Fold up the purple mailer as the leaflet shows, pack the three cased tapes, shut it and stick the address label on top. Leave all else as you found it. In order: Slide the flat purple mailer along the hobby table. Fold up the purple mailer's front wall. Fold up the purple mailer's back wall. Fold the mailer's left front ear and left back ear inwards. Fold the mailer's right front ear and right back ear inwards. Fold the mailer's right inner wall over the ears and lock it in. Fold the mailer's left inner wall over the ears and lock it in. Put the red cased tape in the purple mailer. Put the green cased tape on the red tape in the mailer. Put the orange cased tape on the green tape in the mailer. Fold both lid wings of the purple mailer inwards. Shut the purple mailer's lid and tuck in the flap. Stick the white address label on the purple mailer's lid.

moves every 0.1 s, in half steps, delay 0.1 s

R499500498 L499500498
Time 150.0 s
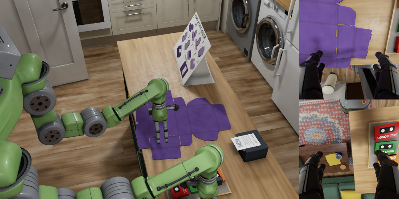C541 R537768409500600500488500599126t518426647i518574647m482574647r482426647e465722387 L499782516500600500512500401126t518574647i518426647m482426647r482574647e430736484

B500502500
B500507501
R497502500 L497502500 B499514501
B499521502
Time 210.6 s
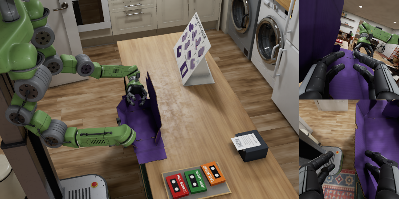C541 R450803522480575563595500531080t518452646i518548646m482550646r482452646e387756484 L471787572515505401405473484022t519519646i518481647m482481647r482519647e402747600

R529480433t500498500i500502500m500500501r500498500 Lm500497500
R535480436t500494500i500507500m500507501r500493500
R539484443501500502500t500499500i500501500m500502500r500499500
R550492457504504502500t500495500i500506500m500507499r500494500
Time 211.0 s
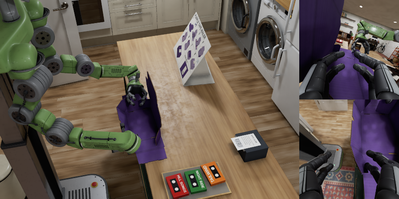C541 R456799508480575563595500530088t518448646i518552647m482550647r482448646e395752482 L471787572515505401405473484022t519519646i518481647m482481646r482519647e402747600

R564498472508508504500t500499500i500501500m500502499r500499500
R572502483512512503500t500494500i500507500m500507499r500494500
R576504488511512502500t500499500i500501500m500502500r500499500
R572506489511512502500t500494500i500506500m500506500r500494500
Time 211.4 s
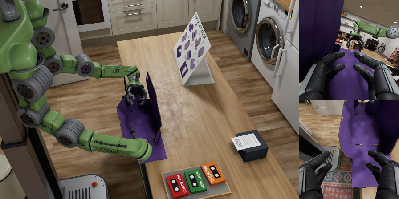C541 R471797502482569570597500524099t518442647i518558647m482557647r482443647e412749475 L471787572515505401405473484022t519519646i518481647m482481646r482519647e402747600

R564508492510512500500t500499500i500501500m500501500r500499500 Lm500496501
R542510496506508501500t500494500i500506500m500506500r500494500
R520512503503504500500t500499500i500501500m500502500r500499500
R505514506t500494500i500506500m500507500r500494500
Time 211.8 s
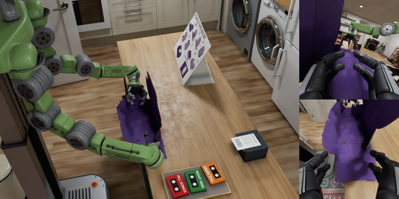C541 R482798501485564575598501519108t518438647i518562647m482561647r482438647e420749473 L471787572515505401405473484022t519519646i518481647m482481647r482519647e401747600

R500512507t500491500i500510500m500510500r500490500
R500510503t500489500i500511500m500511500r500488500 Lm500497500
Ri500507500
hold
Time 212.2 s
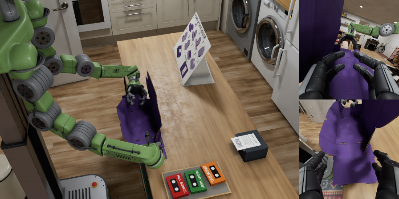C541 R482799502486564575598500518126t518429647i518571647m482572647r482428647e419750473 L471787572515505401405473484022t519519646i518481647m482481647r482519647e402747600

hold
R498508501500498500500t500499499i500502499m500501499r500499499 L494516495
R494514502500496500500t500498499m500502499r500498499 L494518495
R494516505500494500500t500495497i500505497m500505497r500496497 L494522495m500496500
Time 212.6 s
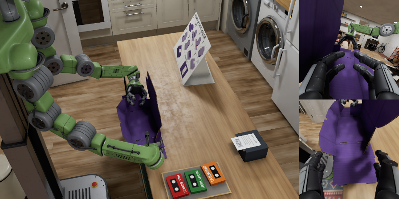C541 R482800502486564575598500518126t518426646i518574647m482574647r482425647e419750473 L471787572515505401405474484022t519519646i518481647m482482647r482519647e402747600

R493516508t500499499i500501499m500502499r500499499 L492524493
R493516518500498500500t500495497i500505497m500505497r500495497 L492526493
R494516525500498500500t501500500i500501500m500501500r500499500 L492528493m500494500
R496512528t500494496i500506496m500506496r500494496 Lm500493501
